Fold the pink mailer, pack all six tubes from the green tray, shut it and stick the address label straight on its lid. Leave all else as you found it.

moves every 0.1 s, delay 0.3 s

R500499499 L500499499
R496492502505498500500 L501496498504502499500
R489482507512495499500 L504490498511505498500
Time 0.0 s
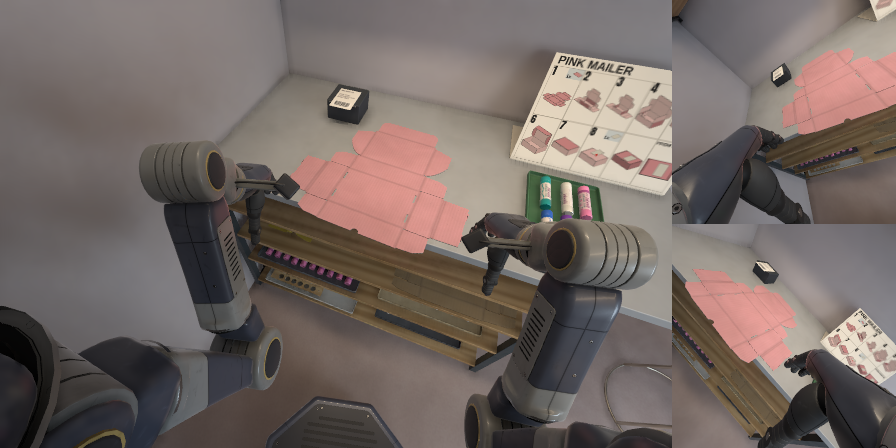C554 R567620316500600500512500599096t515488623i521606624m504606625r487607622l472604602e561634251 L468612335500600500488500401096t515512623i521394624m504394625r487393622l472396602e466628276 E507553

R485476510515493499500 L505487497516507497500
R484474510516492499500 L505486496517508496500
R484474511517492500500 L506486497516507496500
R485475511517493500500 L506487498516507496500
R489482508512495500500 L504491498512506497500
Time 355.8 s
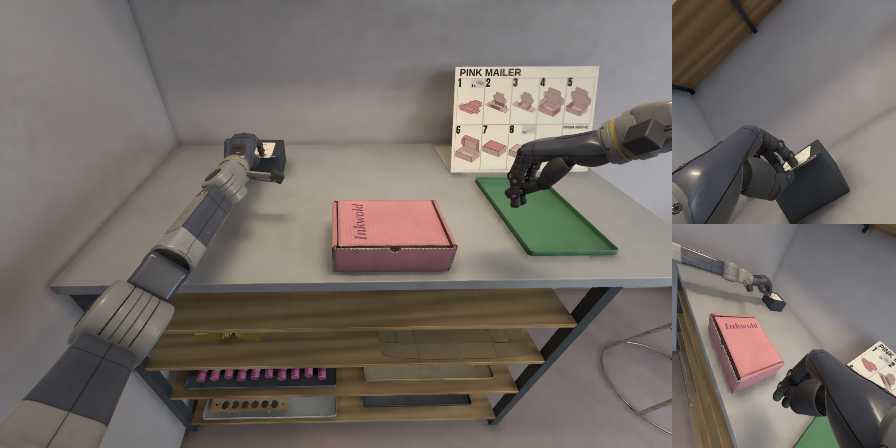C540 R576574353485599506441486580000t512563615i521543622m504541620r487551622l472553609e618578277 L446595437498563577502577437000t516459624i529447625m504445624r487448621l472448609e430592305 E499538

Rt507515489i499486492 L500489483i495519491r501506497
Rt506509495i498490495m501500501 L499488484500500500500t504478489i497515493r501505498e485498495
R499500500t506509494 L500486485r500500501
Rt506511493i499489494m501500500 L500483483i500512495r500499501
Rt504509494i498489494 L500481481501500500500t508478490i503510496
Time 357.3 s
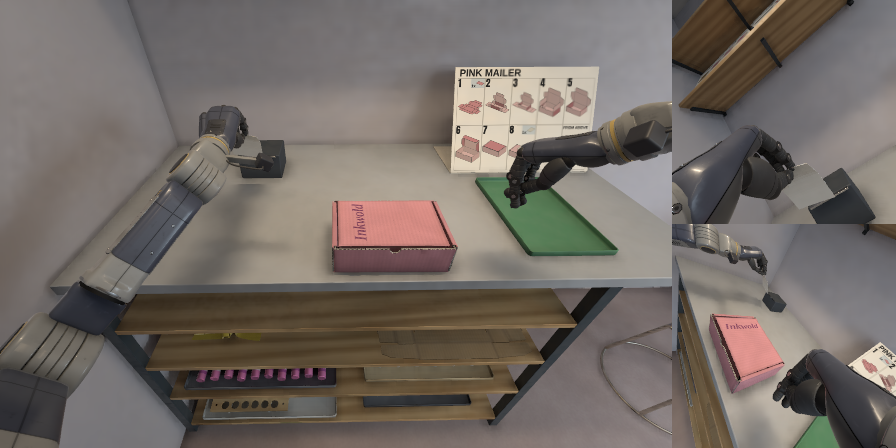C539 R576574353485599506441486579000t513564615i521543622m504541620r487551622l472553609e618579277 L447568412497555584502584445000t515458623i523449625m504446624r488453620l472449609e410595294 E499538

Rt506510493i498489494 Li496516492
L499499498
hold
Rt506510494i498490495 Li498514493
hold
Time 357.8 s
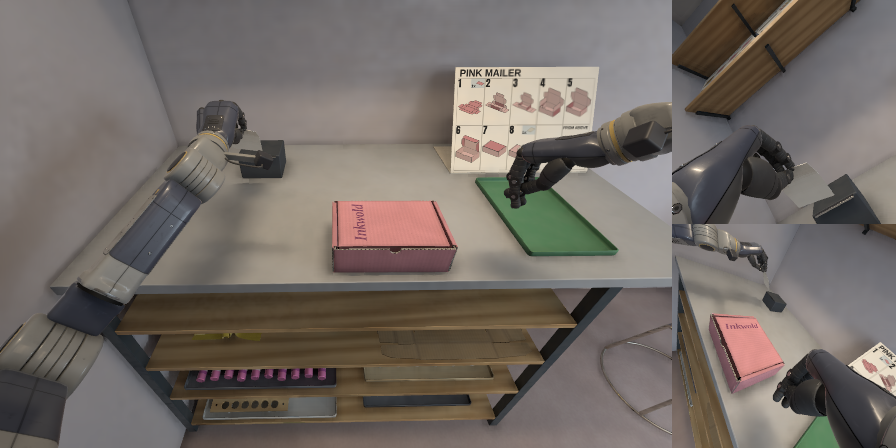C540 R576574353485599506441486579000t513564614i521542622m504541620r487551622l472553609e618579277 L447566411497553585502585447000t515458623i522449625m504446624r488453620l472449609e410595294 E499538

Rt505509495i498490495m500501501 Li500513494
Rt505506496i498491495 Li503512496
Rt505506497i498491495m500502501
Rt505507496i498490495m500501501 Li502514494
Rt505510493i498489494m501500500 Li500517493m501507497l501501500
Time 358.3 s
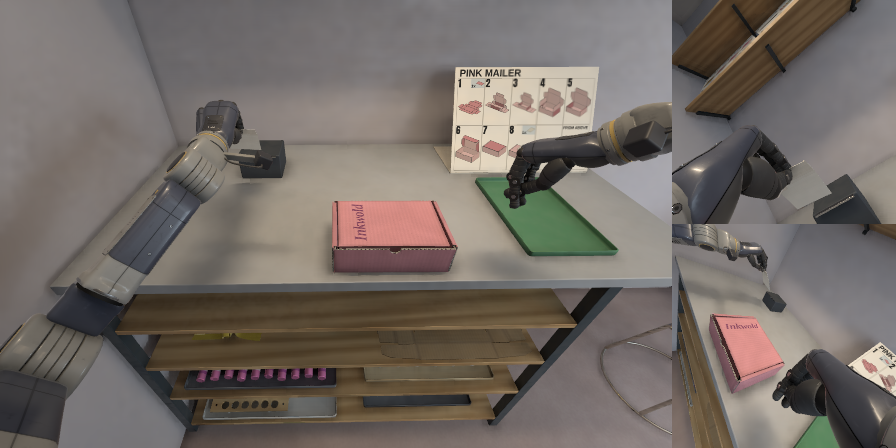C540 R576574353485599506441486579000t513564615i521544623m504541620r487551622l472553609e618579277 L447566411497553585502585447000t514458623i517448625m504447624r488453620l472449609e410595294 E499538

Rt505511493i498488494
Ri498487493m500499500 Li497518492m501508496
Rt505515489i498484491m500499500
Rt505513490i498485491
Rt505509494i498489494m500502501 Lt504477489i500516492m500507496
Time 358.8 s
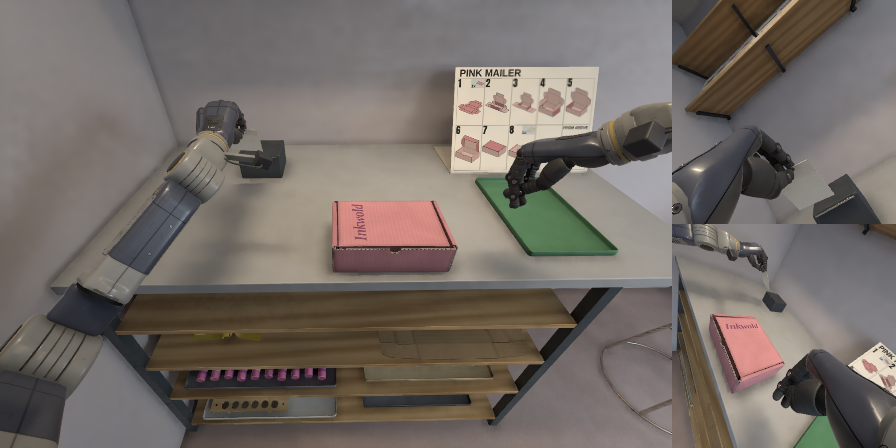C540 R576574353485599506441486579000t515564615i521544623m505541620r487551622l472553609e618579277 L447566411497553585502585447000t516458623i522449626m505447624r488453620l473450609e410595294 E499538

Rt506511492i498488493m500501500
Rt506514490i498487492m500500501 Li501515493
Rt506515489i498486492m500499500
L507500495501501500500
Rt506513490i498488493m500500501 L525500486502502500500
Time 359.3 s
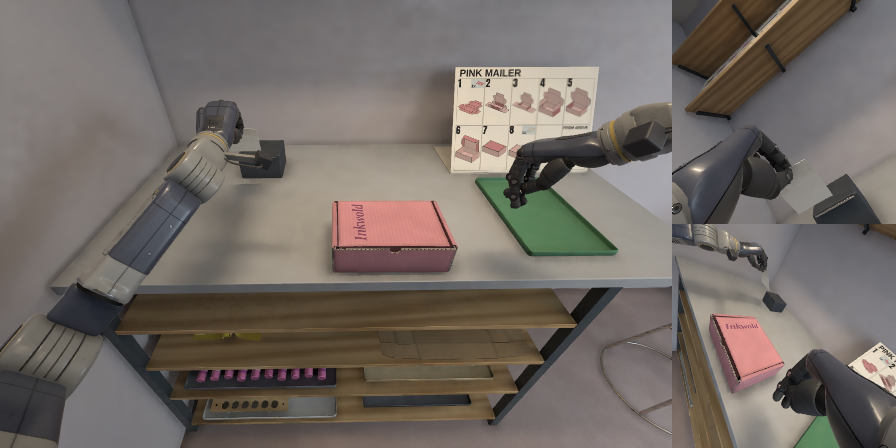C540 R576574353485599506441486579000t514565614i521542622m505540619r487551622l472553609e618579277 L447566411497553585502585447000t514458623i517448625m505447623r488453620l473450609e410595294 E499538

Rt506509495i499490495m500502502 L541500478503502499500
Rt506508495m500502501 L547501475504501499500e519517502
Rt505509495m500501501 L547501474503502499500
L546501475503502499500t503478490i500516493m500506497
Rt506510494i499487493m500501501 L545500475503502499500
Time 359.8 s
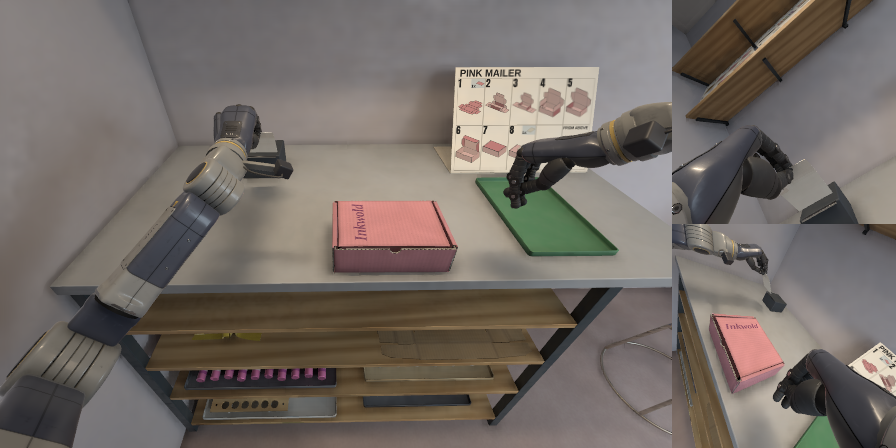C539 R576574353485599506441486579000t513565614i520543622m505540620r487551622l472553609e618579277 L460566405499550586502586450000t515458623i519448625m505447623r488453620l473450609e414600294 E499538

Rt505508495i499488494 L545501475503502499500e523508504
Rt505507495i499489494m500502501 L546501475503502499500e523506505
Rt505508495i499488494m500501501 L546501475504502499500e525505505
Rt505509494i499487493 L546501475504502499500
Rt506510493m500501501 L545500476503502500500
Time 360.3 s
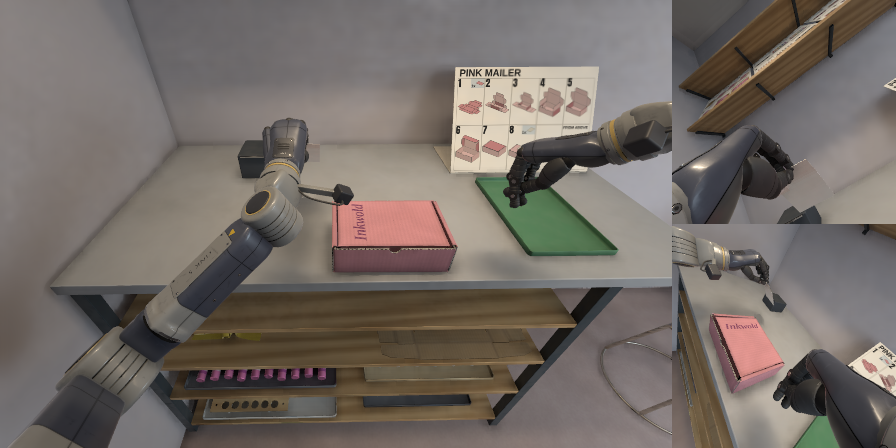C539 R576574353485599506441486579000t513565614i520544623m505540620r487551622l472553609e618579277 L486567391503545589501589455000t515458623i521448625m504447624r488453620l473450609e425606296 E499538

Rt505509494 L545500476503502500500
L545501475503502499500e528499504
R499499499 L546501475503502499500e529497504
L546501475504502499500e530496503
L540505478503502499500
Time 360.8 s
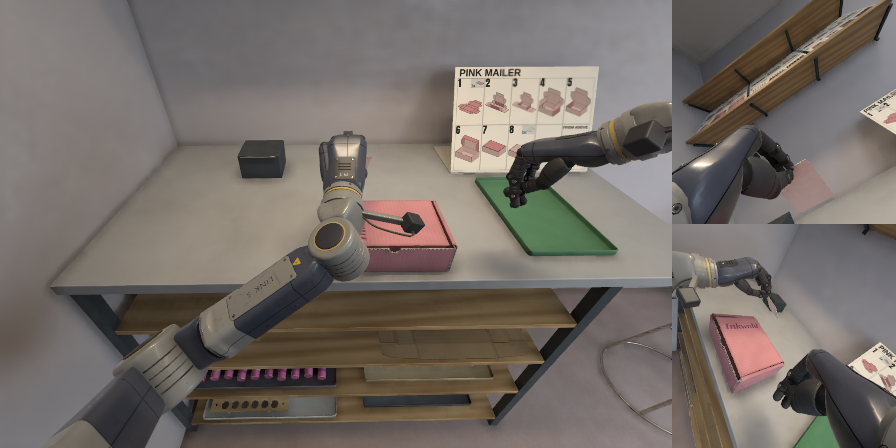C539 R576574353485599506441486579000t513565614i520543622m505540620r487551622l472553609e618579277 L512567379507539592501592461000t515458623i521448625m504447624r488453620l473450609e440609298 E499538

L527514485502502499500
L513521491
L504522495
L500519496
L499516495
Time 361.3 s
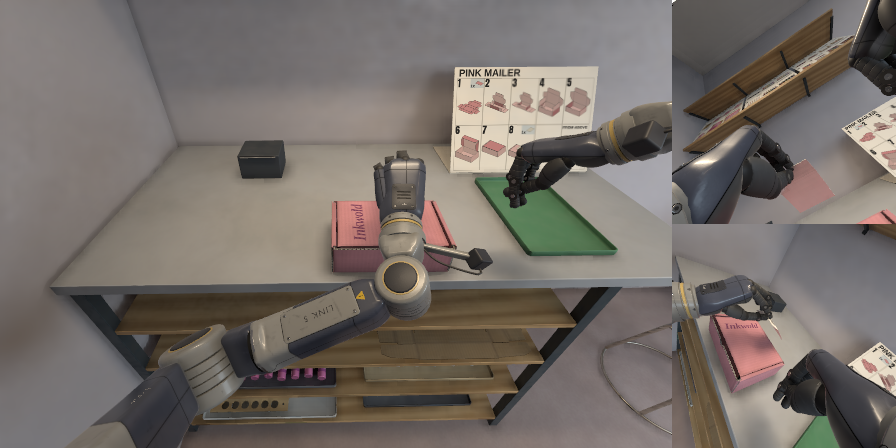C539 R576574353485599506441486579000t513565614i520543622m505540620r487551622l472553609e618579277 L533572368511534593501594466000t515458623i521448625m504447624r488453620l473450609e454608299 E499538

L499512493
L499510491
L499509491i498517492
L499510492e498503498
L499510492
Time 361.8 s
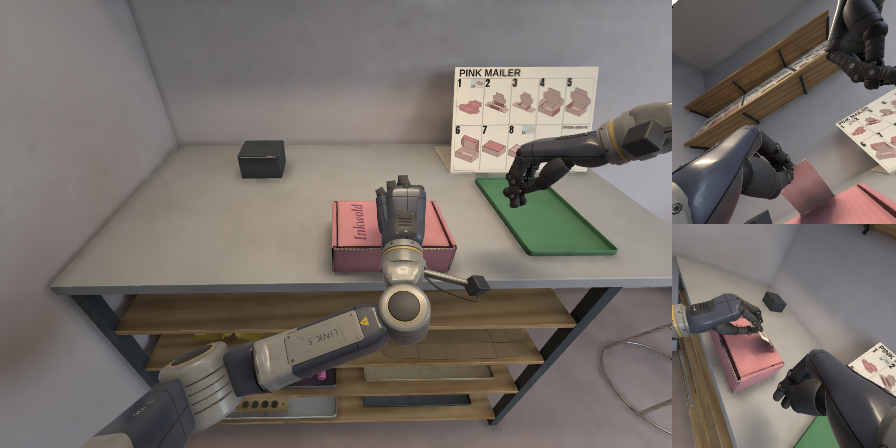C539 R576574353485599506441486579000t513565614i520543622m505540620r487551622l472553609e618579277 L534581365511534593501594466000t515458623i521448625m504447624r488453620l473450609e454613295 E499538

L499510492
L499511492
L499511493
L499509495
hold
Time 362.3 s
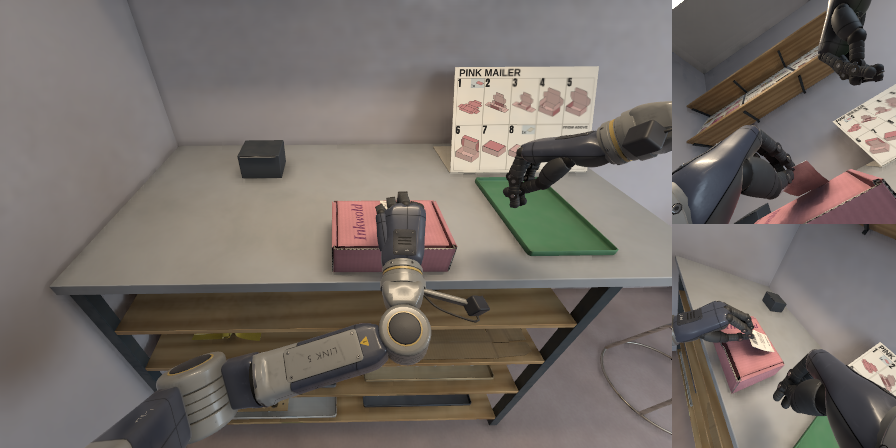C539 R576574353485599506441486579000t513565614i520543622m505540620r487551622l472553609e618579277 L534587361511534593501594466000t516458623i523449625m504447624r488453620l473450609e452616293 E499538

L499501499
hold
hold
hold
hold
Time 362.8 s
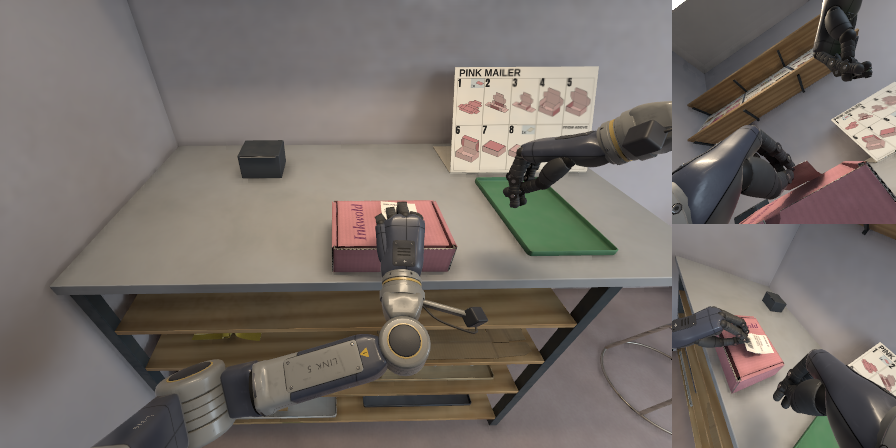C539 R576574353485599506441486579000t513565614i520543622m505540620r487551622l472553609e618579277 L533590360511534593501594466000t516458623i523449625m504447624r488453620l473450609e452618291 E499538

Lm500508496
hold
hold
hold
hold
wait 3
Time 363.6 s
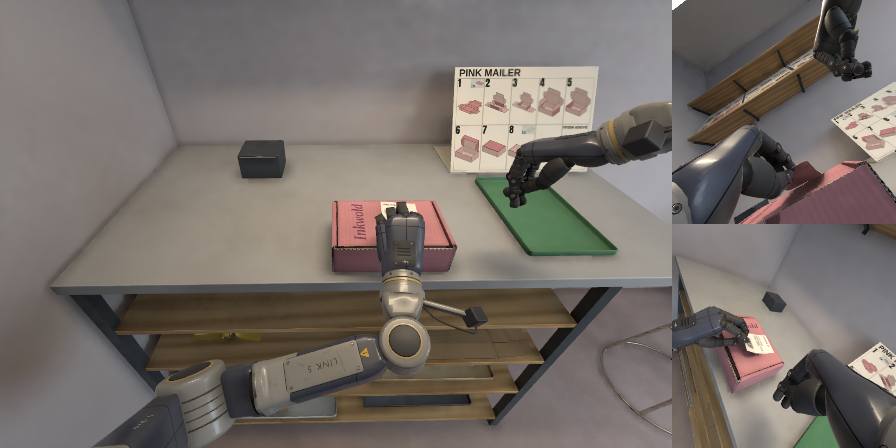C539 R576574353485599506441486579000t513565614i520543622m505540620r487551622l472553609e618579277 L534590360511534593501594466000t516458623i523449625m504447624r488453620l473450609e452618291 E499538

hold
hold
Lt502478490i496517491m501508495
hold
hold
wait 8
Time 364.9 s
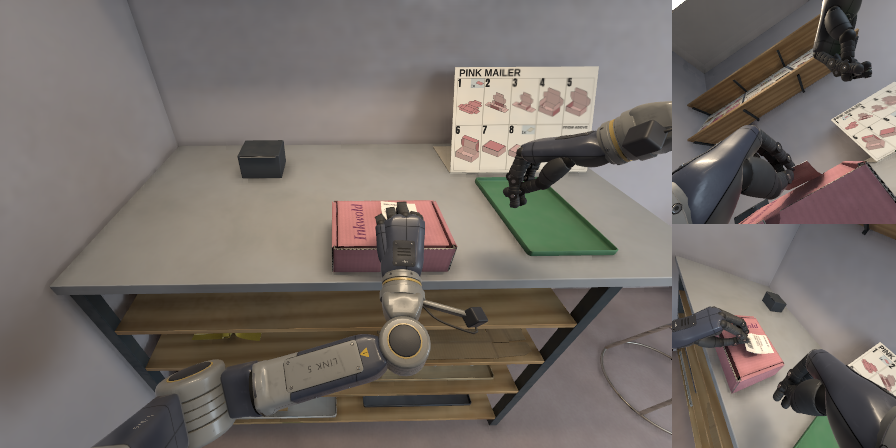C539 R576574353485599506441486579000t513565614i520543622m505540620r487551622l472553609e618579277 L534590360511534593501594466000t516458623i523450625m504447624r488453620l473450609e452618291 E499538

hold
hold
hold
hold
hold
hold
hold
hold
hold
hold
hold
hold
hold
Li496518491
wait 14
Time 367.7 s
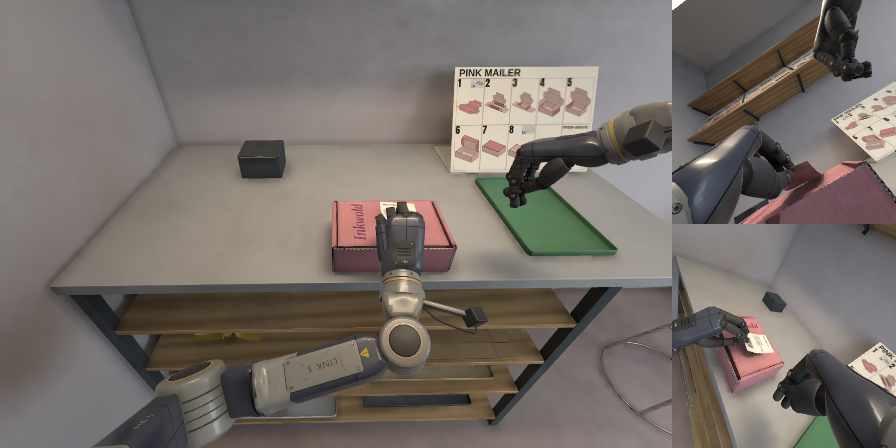C539 R576574353485599506441486579000t513565614i520543622m505540620r487551622l472553609e618579277 L534590360511534593501594466000t515458623i522449625m504447623r488453620l473450609e452618291 E499538

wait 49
L502499498500498501500
L504499498500495502500
L505499497500494502500
L504499497500495502500
L502499498
hold
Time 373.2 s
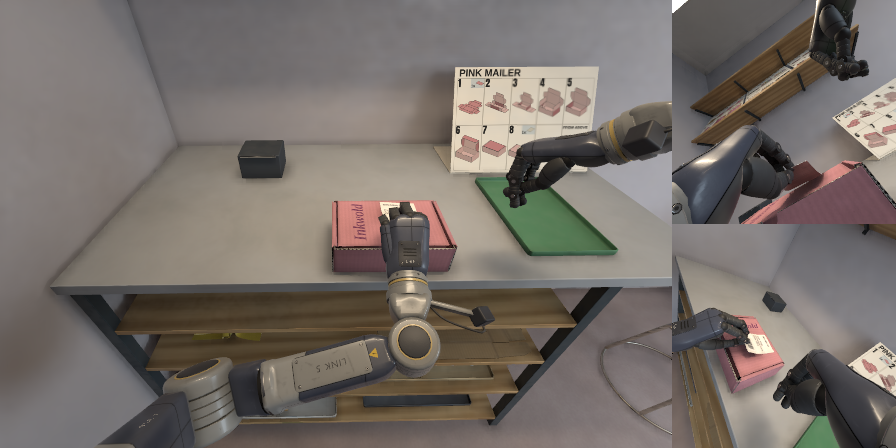C539 R576574353485599506441486579000t513565614i520543622m505540620r487551622l472553609e618579277 L535590360506534594501594465000t515458623i522449625m504447623r488453620l473450609e455617291 E499538

hold
hold
hold
hold
hold
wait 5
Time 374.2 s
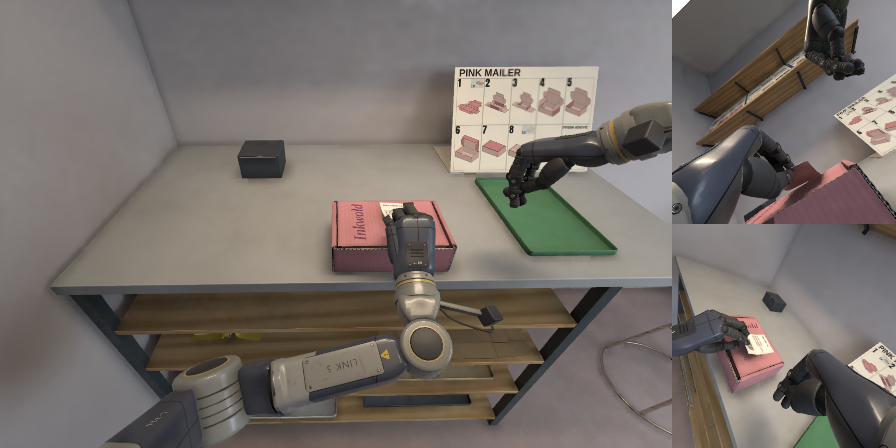C539 R576574353485599506441486579000t513565614i520543622m505540620r487551622l472553609e618579277 L536590359503535594501594465000t515458623i522449625m504447623r488453620l473450609e458616292 E499538

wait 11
R482502509499493499500
R465504519498486498500t505503498i499493496m500504502r500502500l500502500
R457506523498483497500t503486506i500505501m499511504r500506500l499506500
R458506522498483497500t502471510i501514503m498517505r500508500l500507500e475487533
R459505521498484497500t501468511i501514503m498520507r500509500l500508500e472485532
R460505520498484497500i501516504m499520508l500506500e467487532
R460506521498483498500t501468512i501518505l501504500e462486532
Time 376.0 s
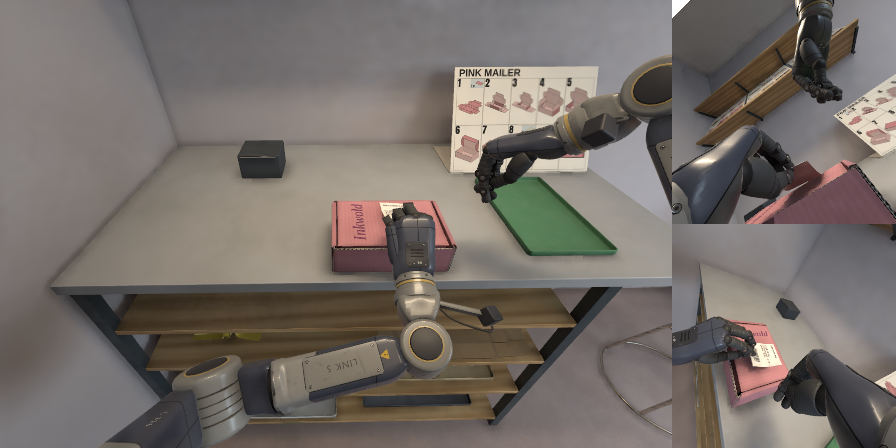C539 R564576360486599501427490568000t513565613i520543622m505540618r487553622l472555609e611576288 L536590359503535594501594465000t515458623i522449625m504447623r488453620l473450609e458616292 E499538

R460507521498484498500e459484530
R465512518499486498500m498520509
R473519513500489498500
R485525507500494499500m499520509
R495526501m498520509
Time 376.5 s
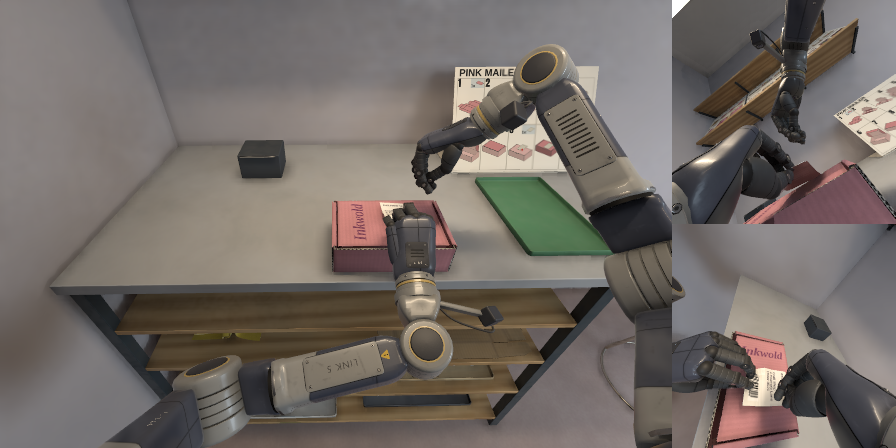C540 R542580372492599492409496542000t514565612i520543620m505540616r487562622l473563609e592567305 L536590359503535594501594465000t515458623i522449625m504447623r488453620l473450609e458616292 E499538

R500517499
Rm498519509
hold
hold
hold
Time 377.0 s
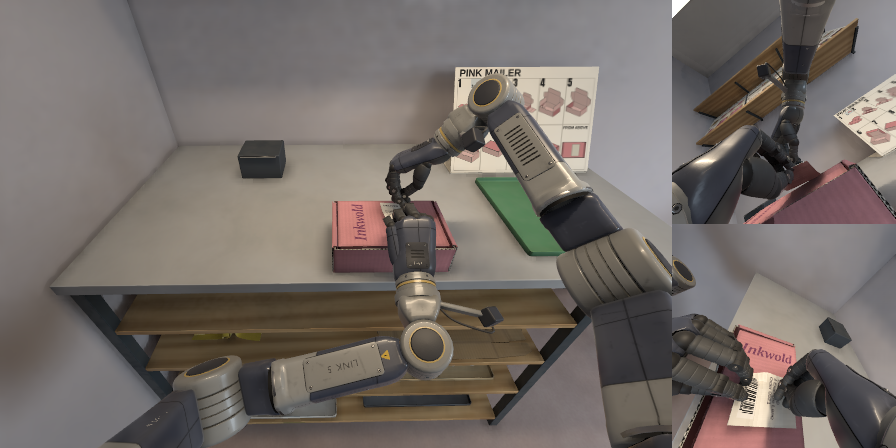C540 R535592376495599491405498532000t514565612i521544620m505540615r487562622l473564609e584571308 L536591359503535594501594465000t515458623i522449625m504447623r488453620l473450609e458616292 E499538

hold
hold
hold
hold
hold
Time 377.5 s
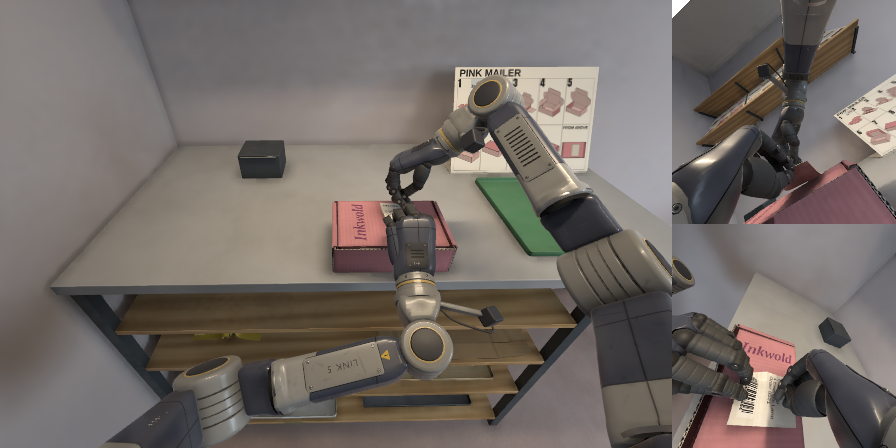C540 R535591376495599491405498532000t514565612i521544620m505540615r487562622l473564609e585571308 L536590359503535594501594465000t515458623i522449625m504447623r488453620l473450609e458616292 E499538

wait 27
R498499499t501466512i501519506r500501500l500501500
R498498500501500499500t500462512i501526506m498526509r500510500l500510500
R498497501i501525506m497530510r500511500l500510500
R497497501500500499500m498531511l500509500
R497497501500500499500m497529511
R497497501501500499500i501524507m499528511
Rm498528511
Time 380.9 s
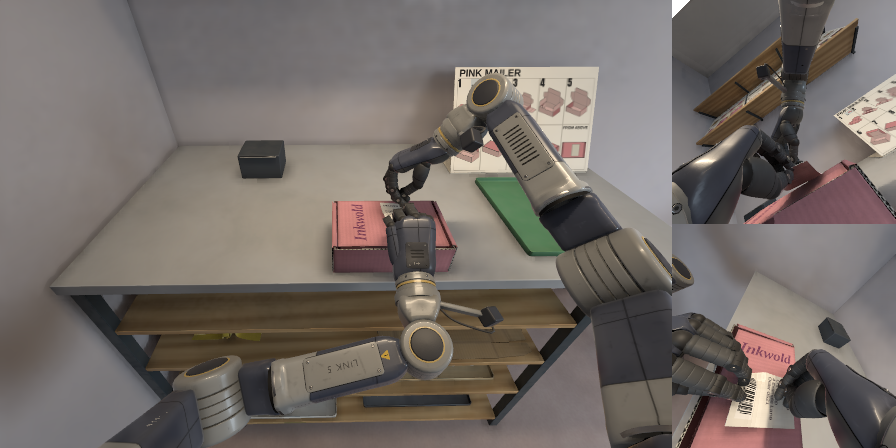C540 R535591377496600492405498532000t514565611i521544618m505541613r487569622l473571609e584571309 L536590359503535594501594465000t515458623i522449625m504447623r488453620l473450609e458616292 E499538

R499499499m499529512
Rm498529512
Rm499528512
Rm498527511
Rm498528512
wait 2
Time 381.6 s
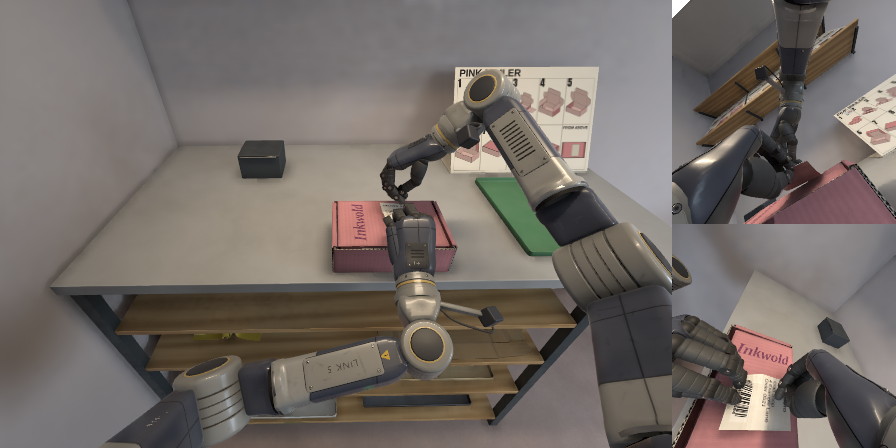C540 R534590377497600492405499532000t515565610i521544618m505542612r487573622l473575609e583569309 L536590359503535594501594465000t515458623i522449625m504447623r488453620l473450609e458616292 E499538

Rm499528513
Rm498528513
R499499498
Rm498528512
Rm498527511
Rm499528512
Rm498528512
hold
hold
hold
Ri501524507m499528513
Rm498528513
hold
Rm498527511
Rm499528512
Rm498528512
hold
hold
Rm499528513
Rm498528512
Lm501507497
Rm498528512
Rm499528512
Ri501524507m498528512
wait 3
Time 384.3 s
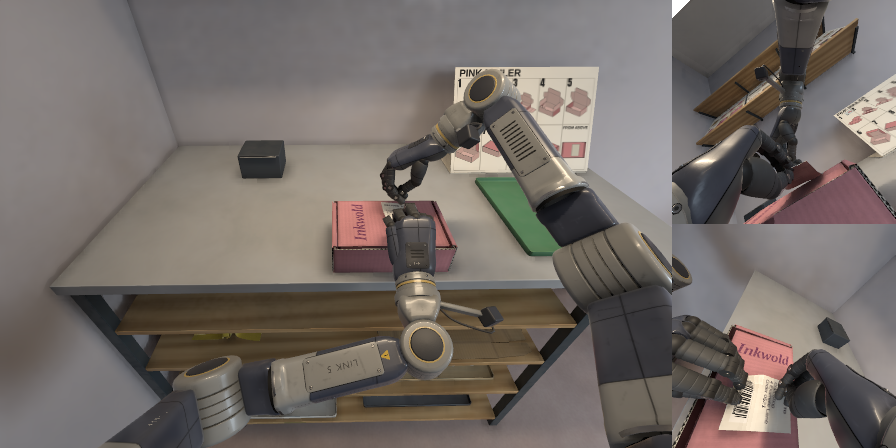C540 R534590377497600492405499532000t515565610i521544618m505542612r487573622l473575609e583569309 L536590359503535594501594465000t515458623i522449625m505447624r488453620l473450609e458616292 E499538

Ri501525507
Rm498527511
Rm499528513
Ri501525508m498528513
hold
hold
Rm498526511
Rm498528512
hold
Rm499528513
Rm498528513
Lt503478491
Rm498528512
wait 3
Rm499528512
Rm498528512
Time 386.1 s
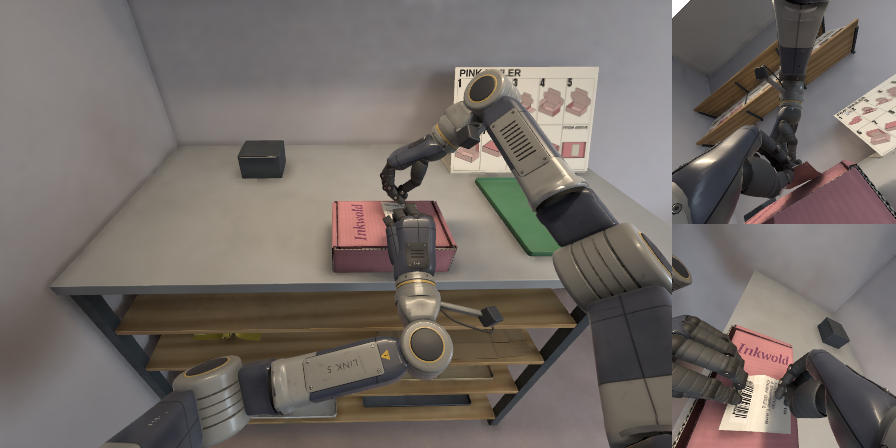C540 R534590377497600492405499532000t515565610i521545618m505542612r487573622l473575609e583569309 L536590359503535594501594465000t515458624i522449625m505447624r488453620l473450609e458616292 E499538

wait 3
Rt500463514i501520507m498522512r500494500l500494500
Rt499455514i501525507m499529511r500502500l500502500
Rt497446514i502536508m498534512r500511500l500510500
Rt497442514i502540508m497546513r500522500l500518499
Rt498439515i501549509m498553513r501519501l500521497
Rt500432513i503555507m497556512r500525500l500519494
Rt503448502i498538499m502531502
Rt503476497i498517497m502513499l500508496
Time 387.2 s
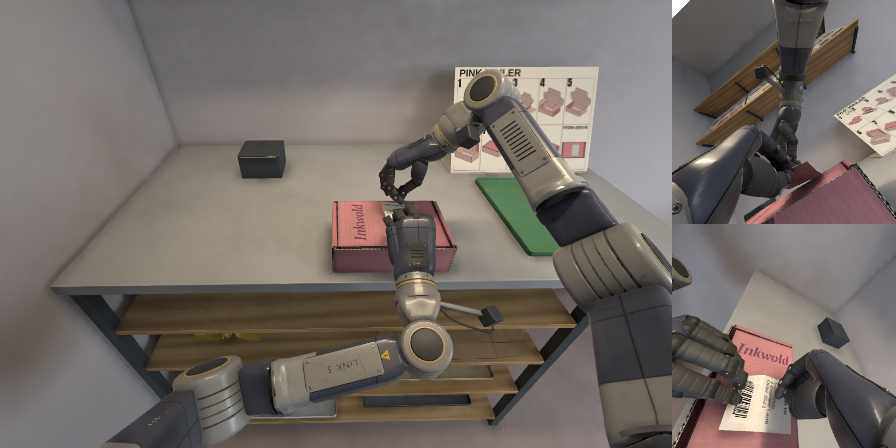C540 R534590377497600492405499532000t515563611i521545619m504547613r487582622l472583609e583569309 L536590359503535594501594465000t515458624i522449625m505447624r488453620l473450609e458616292 E499538

Rt501489498r500503499
hold
hold
Rm500501500
hold
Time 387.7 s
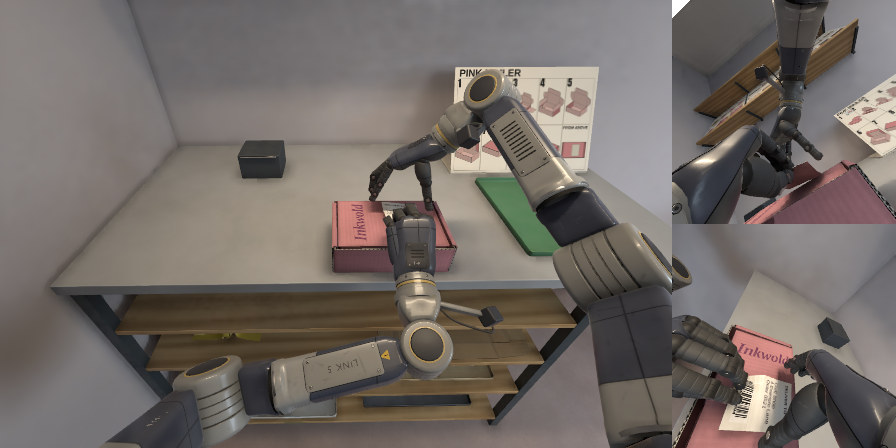C540 R534590377497600492405499532096t515489623i521605624m504605626r487607622l472604603e583569309 L536590359503535594501594465000t515458624i522449625m505447624r488453620l473450609e458616292 E499538

Lt504478490i498517492m500508496
hold
hold
Lt505478490i501515493
hold
Li502514494
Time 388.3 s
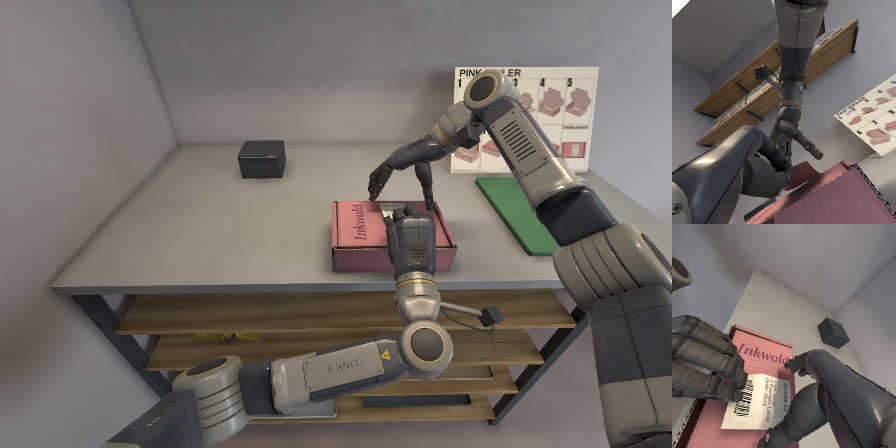C540 R534590377497600492405499532096t515488623i521605625m504606625r487607622l472604602e583569309 L536590359503535594501594465000t514458624i519449625m505447624r488453620l473450609e458616292 E499538

hold
hold
Li498518491m499506496
hold
hold
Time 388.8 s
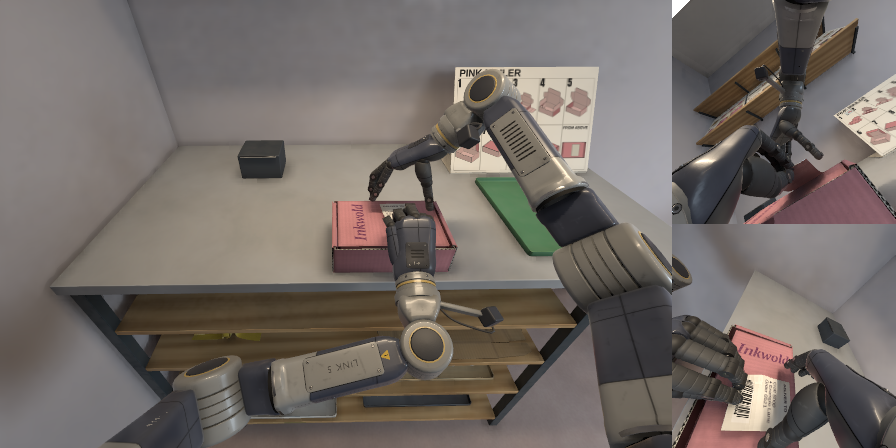C540 R534590377497600492405499532096t515488623i521605625m504606625r487607622l472604602e583569309 L536590359503535594501594465000t517458624i522449625m505448624r488453620l473450609e458616292 E499538

Lt503478490i499517492m501507496
hold
hold
hold
hold
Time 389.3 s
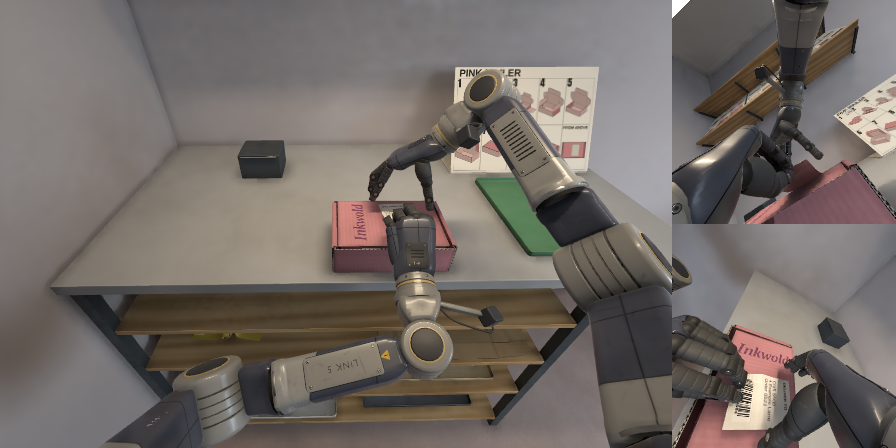C540 R534590377497600492405499532096t515488623i521605625m504606625r487607622l472604602e583569309 L536590359503535594501594465000t516458624i520449625m505448623r488453620l473450609e458616292 E499538

Li500516492m500506497
hold
hold
hold
hold
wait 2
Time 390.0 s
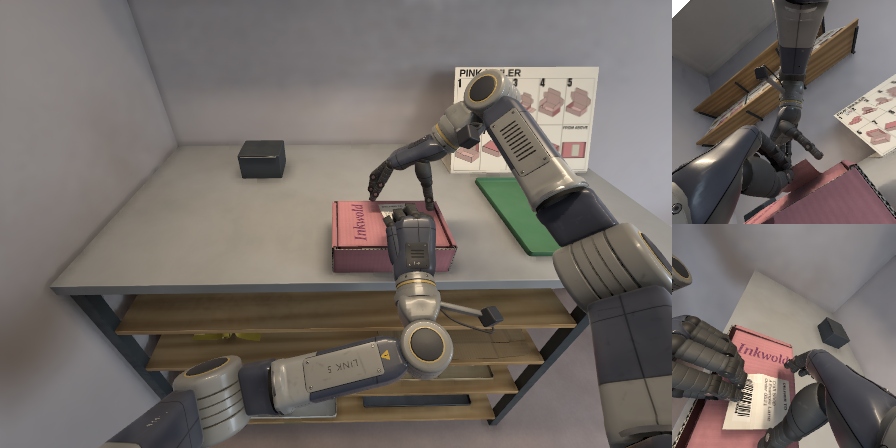C540 R534590377497600492405499532096t515488623i521605625m504606625r487607622l472604602e583569309 L536590359503535594501594465000t515458624i518448625m505448623r488453620l473450609e458616292 E499538

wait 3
Lt503479490i501516493
hold
hold
Lt501479491i497517492
hold
hold
Lt503478490i501515493
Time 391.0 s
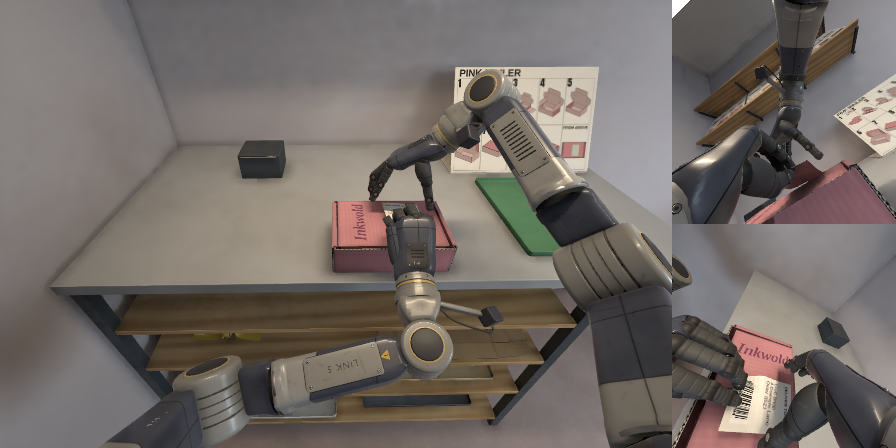C540 R534590377497600492405499532096t515488623i521605625m504606625r487607622l472604602e583569309 L536590359503535594501594465000t516458624i524449625m505447624r488453620l473450609e458616292 E499538

hold
hold
hold
hold
hold
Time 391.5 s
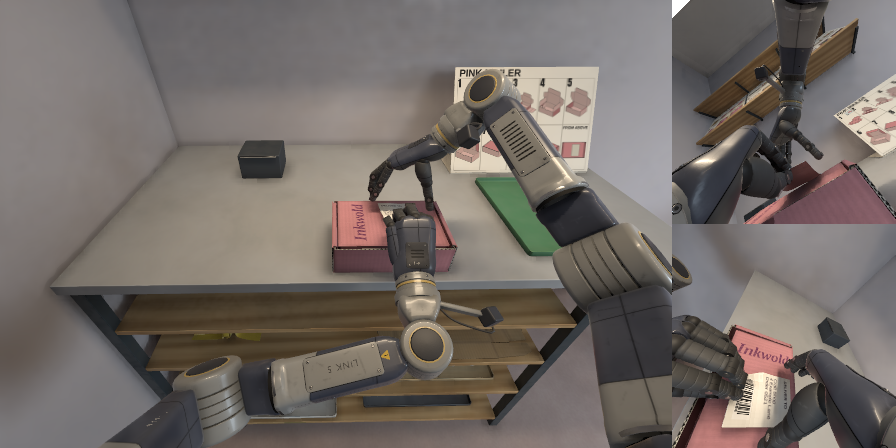C540 R534590377497600492405499532096t515488623i521605625m504606625r487607622l472604602e583569309 L536590359503535594501594465000t513458624i517449625m505447624r488453620l473450609e458616292 E499538

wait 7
R499500499t500511501i500493501m500493500r500493500l500496502
R499501500t500516501i500488501m500488500r500488500l500492504
R499502500t500515501m500488500r500488500
R499502500t500512500i500494499m500488500r500488500l500495503
R499502500t500513500i500493499m500488500r500488500l500493503
R499501500t500513500i500491500m500488500r500488500l500490503
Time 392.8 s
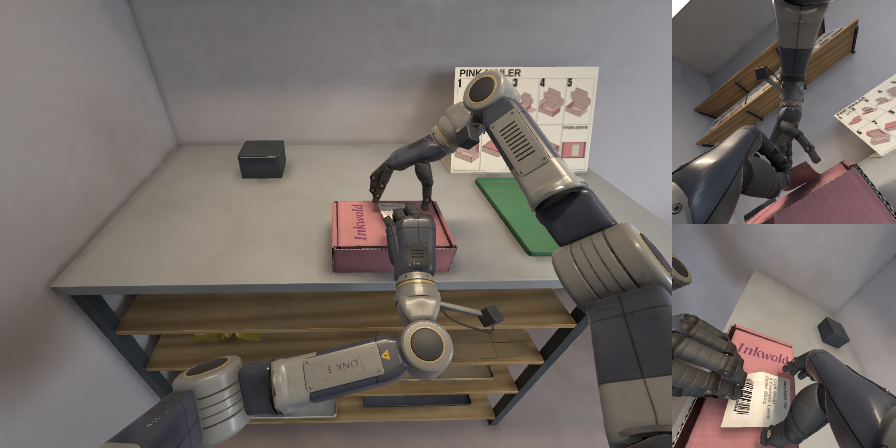C540 R534591378497600492405499532081t515500624i520594627m504598625r487598622l472599605e583569309 L536590359503535594501594465000t513458624i517449625m505447624r488453620l473450609e458616292 E499538

R499501500t500512500i500490500m500488500r500488500l500488502
R499502500t500510500i501489500m500488500r500488500l500489500
R500504500t500509500i500489500m500488500r500488500
R500506499t500508500i500488500m500489500r500489500l500492499
R499506499t500502500i500494500m500494500r500495500l500490500
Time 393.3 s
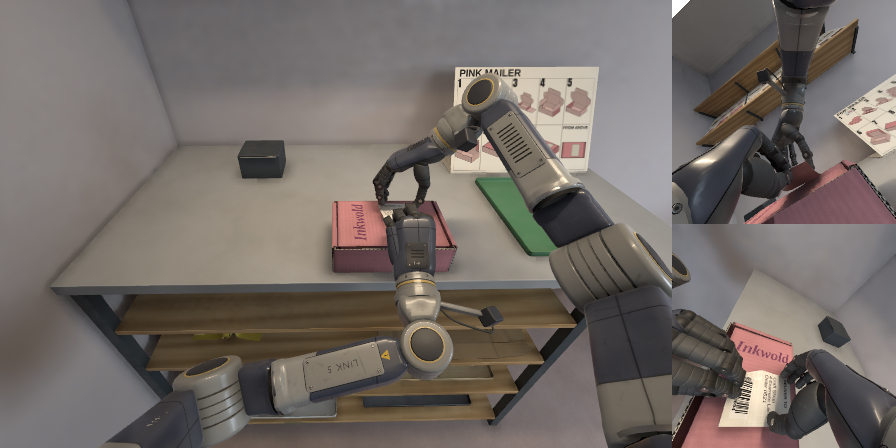C540 R534592378497600492405499532048t515518624i521582626m504579626r487579622l473583610e582570309 L536590359503535594501594465000t513458624i517449625m505447624r488453620l473450609e458616292 E499538

R499506499t500503500i500493500m500496500r500496500l500495500 Lt505478490i502516492m499507496
R499507499t500509498i500494499m500497499l500495500
R499508498t502519494i500489497m500495498
Rt503522492i500488496m500494498 Li496512495m500505497
Rt502511496i500493498m500497500
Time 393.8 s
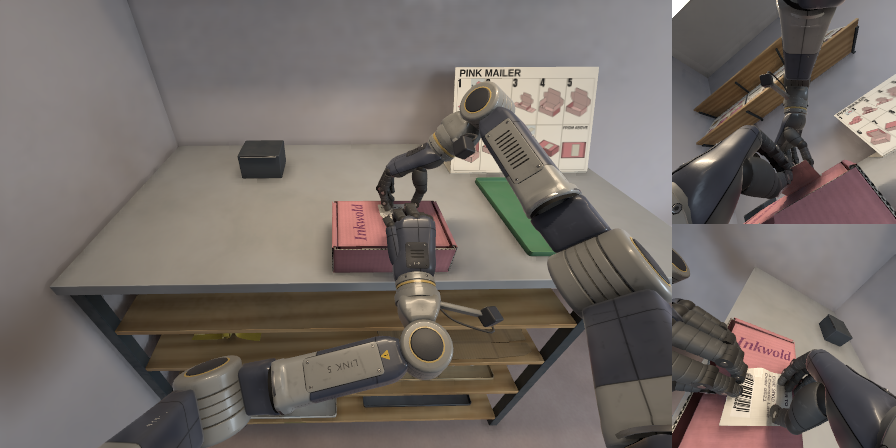C539 R534595379496600493405499532027t515526624i521568626m504567625r487567622l473571609e582572309 L536590359503535594501594465000t514458624i522449625m504448623r488453620l473450609e458616292 E499538

R502505499t499486505i500507502m500504503r500501500
Rt498482506m500506503 Lt501478490i496514493m501505498
Ri500507502m499507504 Lt501484493i497511495m501504498
R501505499t499492502i500504501m499508504 Lt500494498i499504498m500501499
Rt500492502i500503501m499508504 Lt500501500i500499500m499499500r500499500l500499500
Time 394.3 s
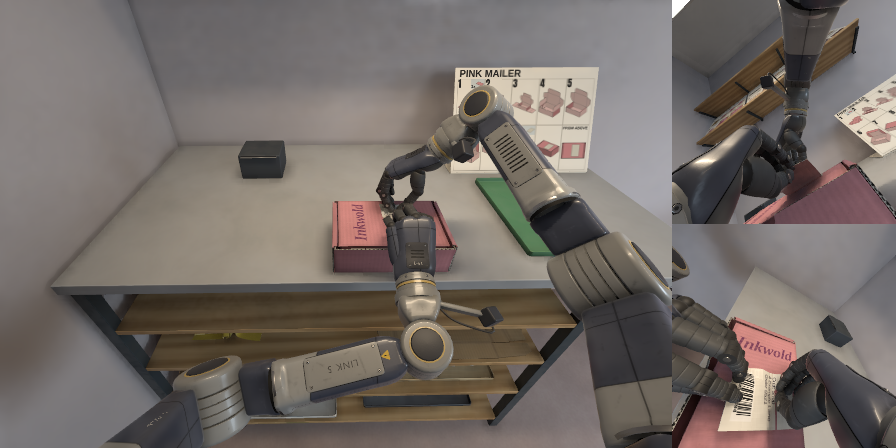C539 R534596379496600493405498532009t516538622i521561624m504561623r487567621l472569609e583573309 L536590359503534594501594465000t516458624i524448626m503448623r488453620l473450609e458617292 E499538

Rt500491502m499509504 Lt500502500i501498500m499498500r500497500l500498500
Rt500490502i500502501m500510504 Lt500503500i500497500m500497500r500496500l500496500
Rt500490502i500502501 Lt500504500i500496500m500495500r500495500l500495500
Rt501490501m500511504 Lt500514500i500487500m500487501r500484501l499485500
Rt501491501 Lt499515500i499488500m500490502r500485501
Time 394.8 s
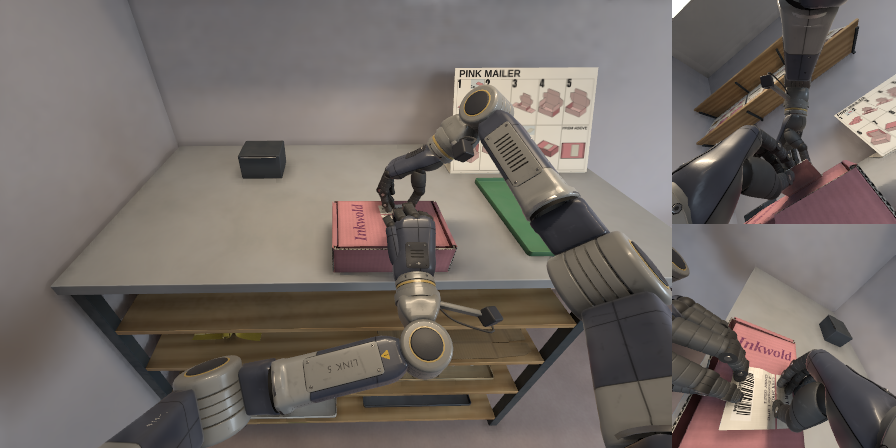C539 R534596379496600493405498532018t514532624i521566625m504563624r487567621l472569609e583573310 L536590360503534594501594466000t516460624i524446625m503446623r488451620l473449609e458616292 E499538

R500506499499500499500t501491502m499511505 Lt499515500i498491500m501492502r500487501
Rm499511504 Lt499509499i497497500l501494500
Ri501500499m499511504 Li498499500
Rt501497500i500499499m499512504 Lt499501500
Lt498500500l500499500
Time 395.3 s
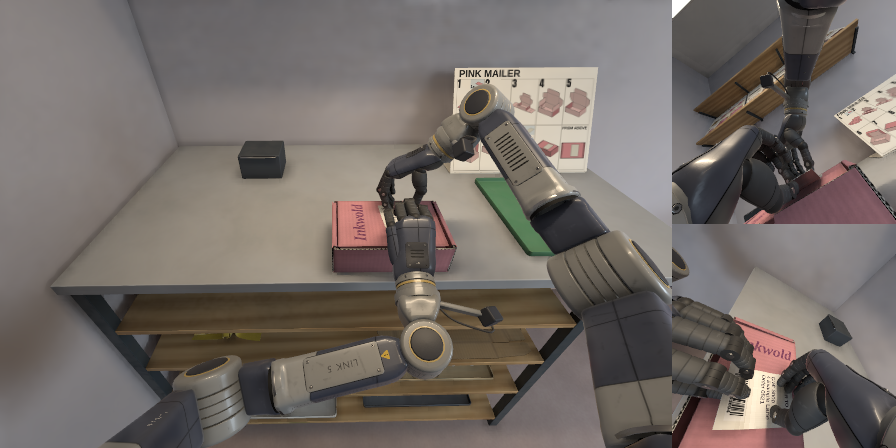C539 R534595379496600493405499532026t515525625i521567626m504564625r487567621l472569609e582572310 L536590360503534594501594466029t516477624i523433625m503434625r488433621l472433609e458616292 E499538

Rt501498500 Lt498499500
Rt501500500m500511504 Lt498498500
Rt500501500 Lt498497500
Rt500502500m500511504 L499500499t499497501
Rt499503500 L499500496t499497501
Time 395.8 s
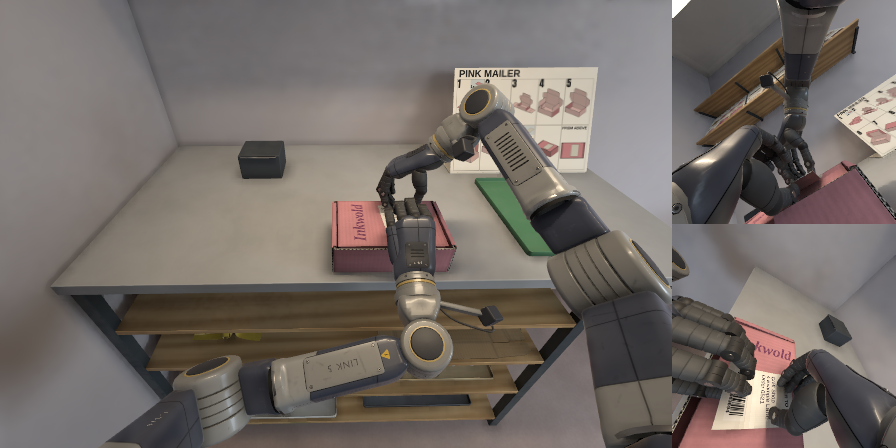C539 R534595379496600493405499532028t516523625i521566625m504566625r487567621l472569609e582572310 L536590360503534594501594466031t515479624i521433625m504433625r488432621l473430609e458616292 E499538

Rt499504500 L499500493t499497500
Rm499511504 L499500491
Rt499504499m499511504 L500500489t499496499
L500499487
L501499485t499497499
